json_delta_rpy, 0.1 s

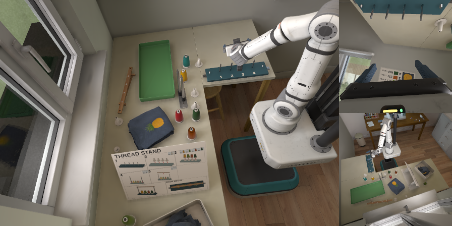R 201 -391 1070, -23 -84 -49, 96 -12 -24, 110. Base. Camera 556 485 1907, 4 -52 -85, -99 10 -11

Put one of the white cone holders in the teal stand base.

{"arm": {"grip": 0.64}}
